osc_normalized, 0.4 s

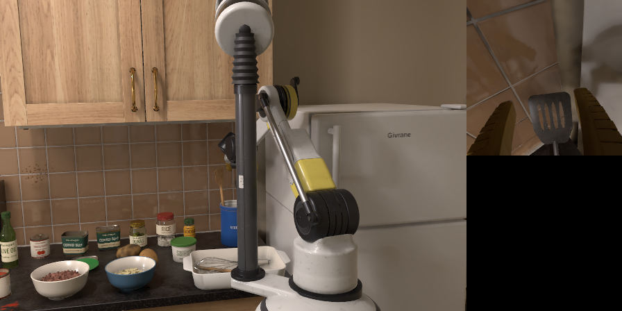R 639 627 283, 81 32 -50, 35 -94 -3, 89. Camera -989 -427 625, 82 55 -15, 56 -83 -2

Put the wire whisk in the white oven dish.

[0.039, -0.018, -0.097, -0.036, 0.070, -0.036, -0.55]
